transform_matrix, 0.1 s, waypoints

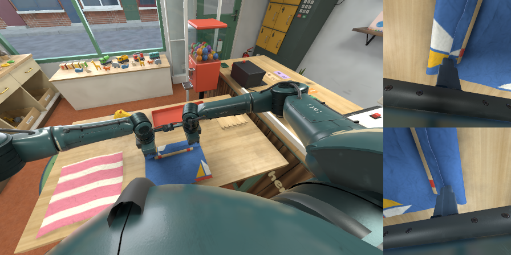R 452 -148 836, 7 -1 -100, 100 -6 7, 0. L 461 34 836, 6 0 -100, -100 6 -6, 0. Base. Head -20 48. Camera 103 -27 1360, 63 -23 -74, -34 -94 0
right matrix: 0.057 0.996 0.073 0.452 0.998 -0.056 -0.008 -0.148 -0.004 0.073 -0.997 0.836; gripper: 0.000
left matrix: -0.062 -0.996 0.064 0.461 -0.998 0.061 -0.004 0.034 0.000 -0.064 -0.998 0.836; gripper: 0.000
base: 0.000 0.000 0.000
head: -0.350 0.839

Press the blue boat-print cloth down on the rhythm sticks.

right matrix: 0.058 0.995 0.076 0.448 0.998 -0.058 -0.007 -0.147 -0.003 0.077 -0.997 0.835
left matrix: -0.059 -0.996 0.069 0.457 -0.998 0.059 -0.004 0.034 0.000 -0.069 -0.998 0.835
base: 0.000 0.000 0.001
head: -0.359 0.839
